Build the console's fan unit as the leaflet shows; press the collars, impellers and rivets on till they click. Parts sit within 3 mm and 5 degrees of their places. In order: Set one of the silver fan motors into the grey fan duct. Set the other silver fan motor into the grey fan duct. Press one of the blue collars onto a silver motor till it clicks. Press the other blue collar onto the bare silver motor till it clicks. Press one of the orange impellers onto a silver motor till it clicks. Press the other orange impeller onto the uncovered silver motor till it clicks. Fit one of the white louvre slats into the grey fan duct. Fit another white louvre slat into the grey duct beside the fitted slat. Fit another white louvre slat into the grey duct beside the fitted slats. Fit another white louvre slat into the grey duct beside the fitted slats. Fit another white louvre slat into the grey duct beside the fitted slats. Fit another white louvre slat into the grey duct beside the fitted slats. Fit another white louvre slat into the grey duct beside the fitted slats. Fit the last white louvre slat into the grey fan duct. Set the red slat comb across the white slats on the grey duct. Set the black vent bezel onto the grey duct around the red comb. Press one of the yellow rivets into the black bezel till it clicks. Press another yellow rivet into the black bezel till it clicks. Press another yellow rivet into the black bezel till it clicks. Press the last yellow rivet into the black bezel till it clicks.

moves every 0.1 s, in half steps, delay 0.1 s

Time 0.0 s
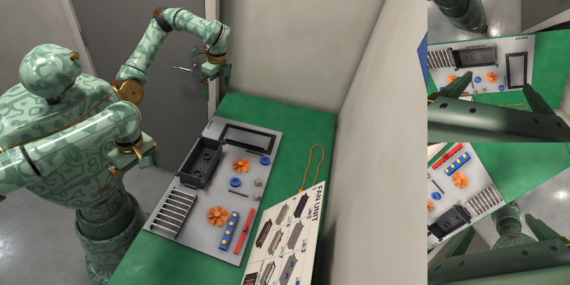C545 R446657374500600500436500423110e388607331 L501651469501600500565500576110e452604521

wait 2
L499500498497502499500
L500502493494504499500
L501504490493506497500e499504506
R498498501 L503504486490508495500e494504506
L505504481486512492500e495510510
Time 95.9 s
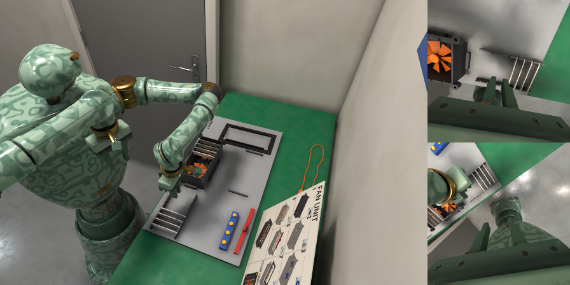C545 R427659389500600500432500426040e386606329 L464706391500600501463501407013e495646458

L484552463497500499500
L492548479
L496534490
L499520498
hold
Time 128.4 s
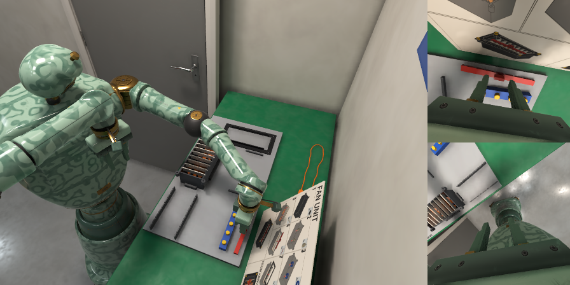C545 R427659389500600500432501426040e386606329 L525717368500600499459499409042e485654428

L499528498
L500522500
L498514501
L498506501
hold
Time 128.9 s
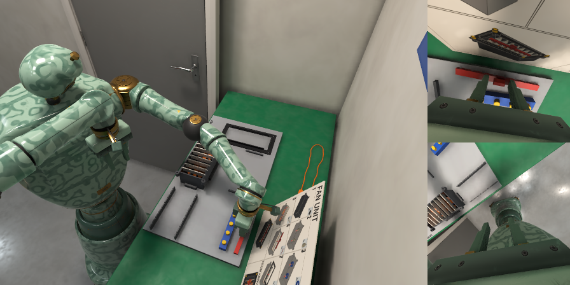C545 R427659389500600500432501426040e386606329 L525722368500600499459499409042e484657427

L500500500
L500500500501500497460
L500500500502500499460
L500500500500500500469
hold
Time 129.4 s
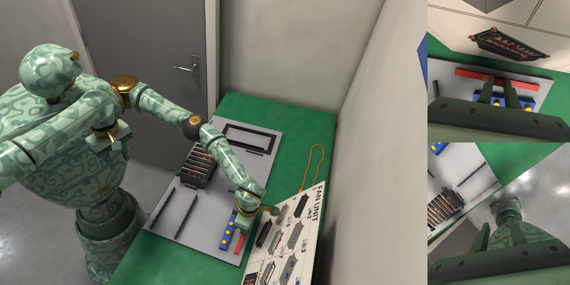C545 R427659389500600500432501426040e386606329 L525723368500600500459500409023e483657427

L498496501
L499482503
L498464504
L491444512
L485434526
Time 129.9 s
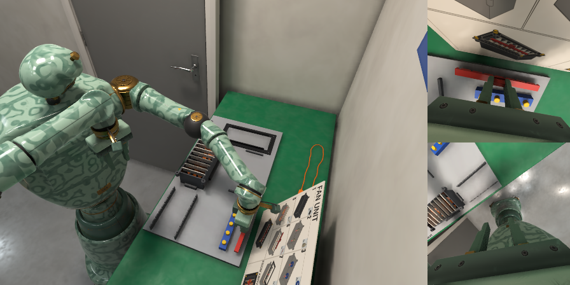C545 R427659389500600500432501426040e386606329 L524716369501600499459500409023e486653430

L479436541
L471444556
L460456572
L453466583499498503500
L447476594
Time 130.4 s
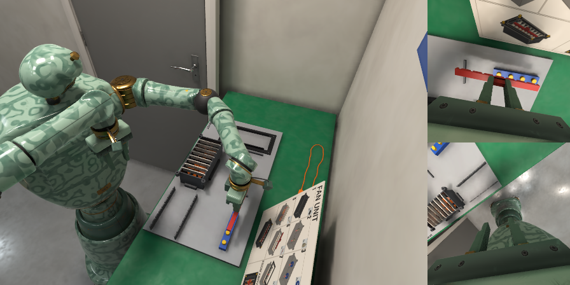C545 R427659389500600500432501426040e386606329 L517704382501600499459500409023e493646448

L446486599501498502500
L444492600501498502500
L442498601501498502500
L444500603501498502500
L445500602
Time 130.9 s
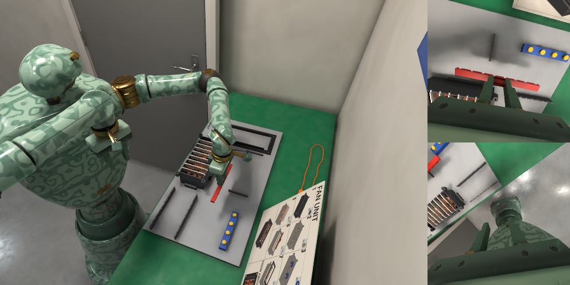C545 R427659389500600500432501426040e386606329 L504702407501600499461499408023e495644477

L444498600501498502500
L444500600
L448500595501498502500
L452500586
L460500569
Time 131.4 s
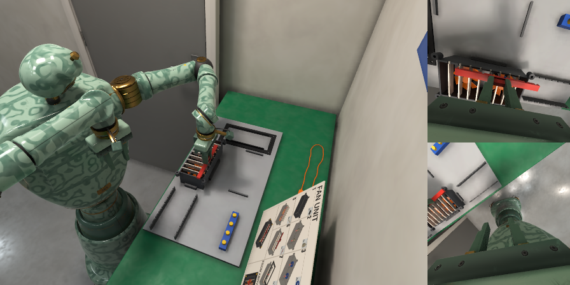C545 R427659389500600500432501426040e386606329 L490702432501600498463499407023e487646503

L472502550
L485508528
L493512511
L498510504
hold
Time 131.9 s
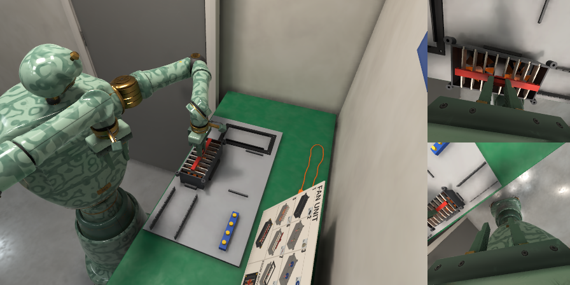C545 R427659389500600500432501426040e386606329 L485704441500600499463499407023e480648514

hold
hold
L500502500500498500500
L500506500
L498506501
L498506501
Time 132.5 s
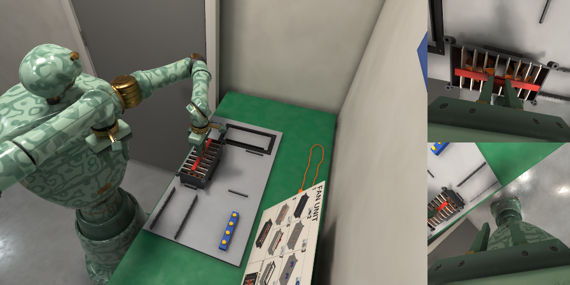C545 R427659389500600500432501426040e386606329 L485705441500600499463499407023e480648514

L498504501
L500504500
hold
L500502500500500500511
hold
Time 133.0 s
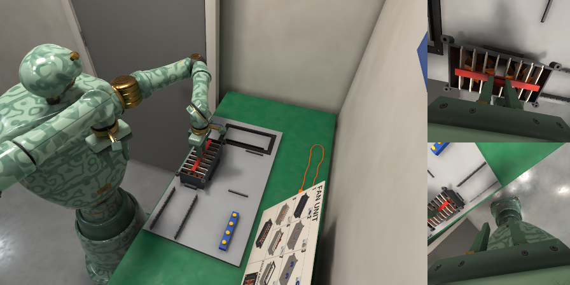C545 R427659389500600500432501426040e386606329 L485707441500600499463499407023e480648514

hold
hold
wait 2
L499482498
L500466500
L506456506
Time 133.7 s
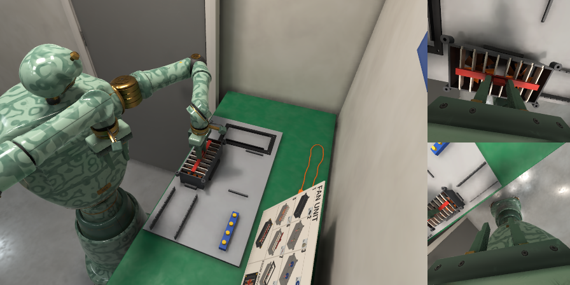C545 R427659389500600500432501426040e386606329 L485706441500600499464499407034e480648514

L518458517500500500540
L541468536500500500540
L561482554501500502540
L575492564502500499540
L580498568502498499534
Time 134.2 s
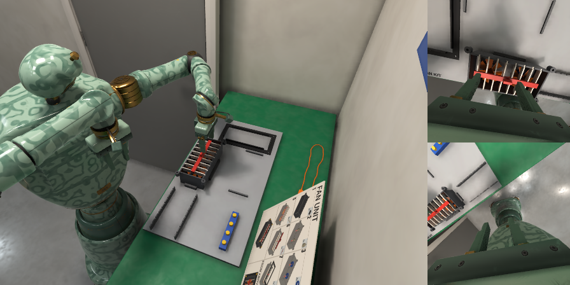C545 R427659389501600500432501426040e386606329 L493697448500600499463499407076e476647519

L581500570
L583500571
L583500571
L583502571
L580506568
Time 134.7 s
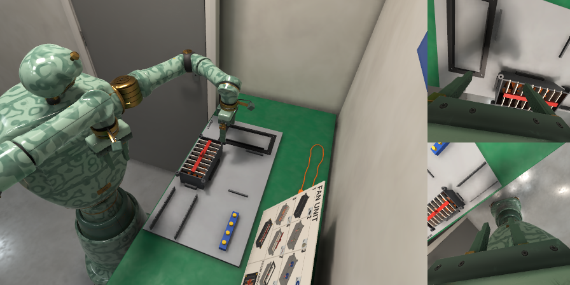C545 R427659389501600500432501426040e386606329 L514697465499600499464499407110e471648523

L578512565
L568524557
L555540548
L540558534
L525570522
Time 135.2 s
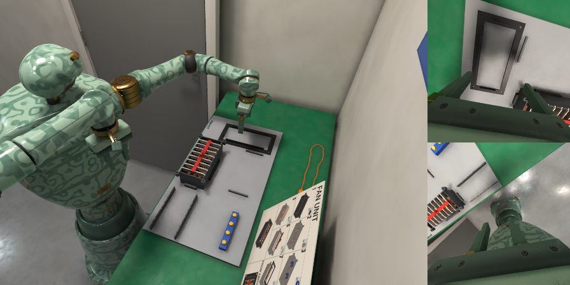C545 R427659389501600500432501426040e386606329 L533702481499600499464498407110e473648522

L512572512
L505566504
L500548500
L499530498
L497514499
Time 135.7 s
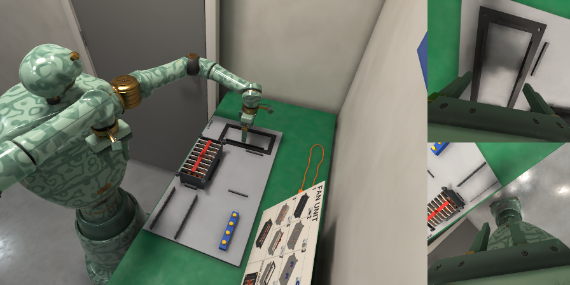C545 R427659389500600500432501426040e386606329 L536719483500600499464499407110e475650520

hold
hold
hold
L502508499
L502518496
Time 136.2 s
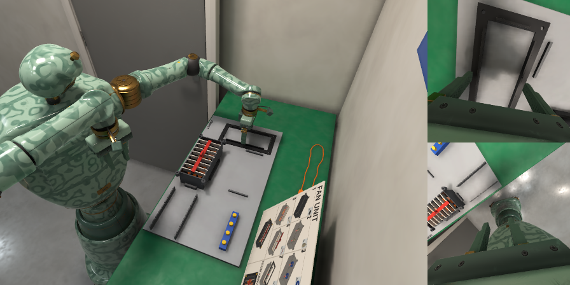C545 R427659389500600500432501426040e386606329 L536720483500600499464499407110e475651520

L501520497
L500516500
L500510500
L497506499
hold
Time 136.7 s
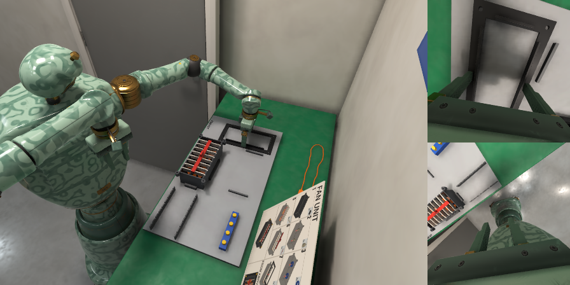C545 R427659389500600500432501426040e386606329 L537724483500600499464499407110e476651518

hold
L500500500
L500500500500498500460
L500500500500498500460
L500500500500500500460
L500500500500500500490
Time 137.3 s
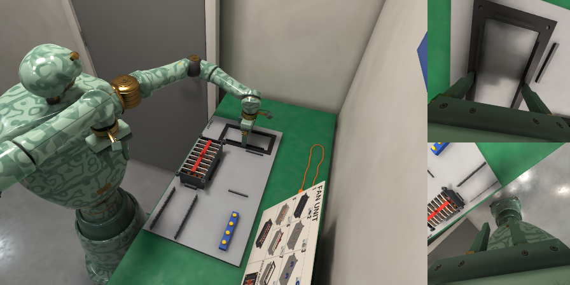C545 R427659389500600500432501426040e386606329 L537725483500600499465499406099e476651518

L498490501500500500490
L498476501500500500490
L495454496
L489434490
L484426486500508500500
L479430480500518500500
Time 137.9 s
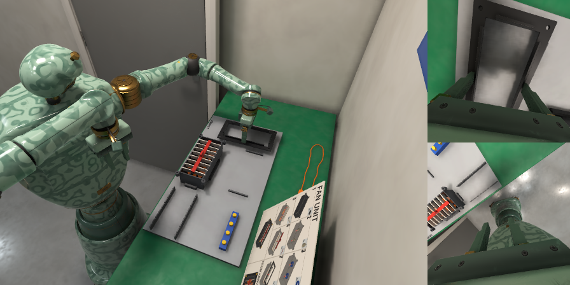C545 R427659389500600500432500426040e386606329 L536716482500600499465499406099e475650520

L474444476498528501500
L471458476498532501500
L469468477498536501500
L467470473500536500500
L466476472501536502500
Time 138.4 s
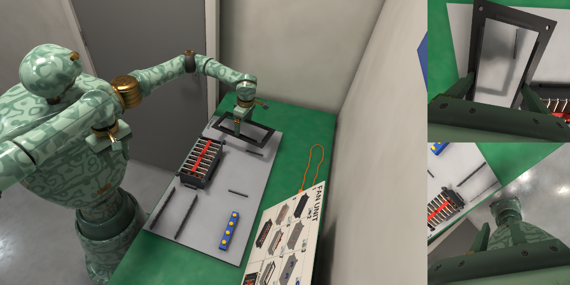C545 R427659389500600500432500426040e386606329 L529703477500600498443499418099e472649523

L466480472499536503500
L465484470499536503500
L462486469498536501500
L461490467498536501500
L462494469498536501500
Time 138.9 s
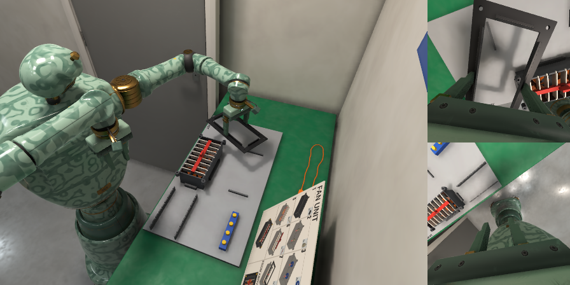C545 R427659389500600500432500426040e386606329 L520698469499600499420499441099e472648523

L462496469500534500500
L461496467501534502500
L461496467499536503500
L461498467498536501500
L461500467498536501500
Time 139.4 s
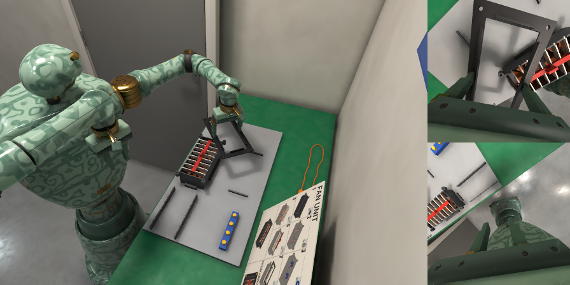C545 R427659389500600500432500426040e386606329 L510697461498600499405498469099e472648522

L461500467499536503500
L462500469501536502500
L462502469500536500500
L461502470498536501500
L460502469499536503500
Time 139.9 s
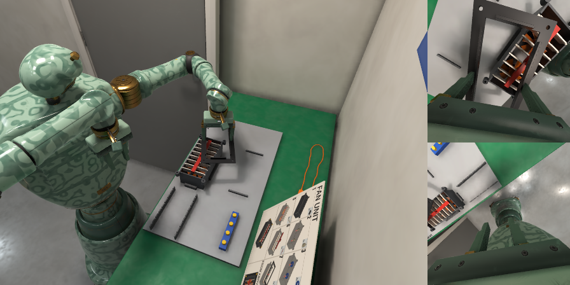C545 R427659389500600500432500426040e386606329 L500698453498600500400498501099e475648520

L461504467501534502500
L460508466500536500500
L458514467498530501500
L457522465498520501500e519498477
L466526472500510500500
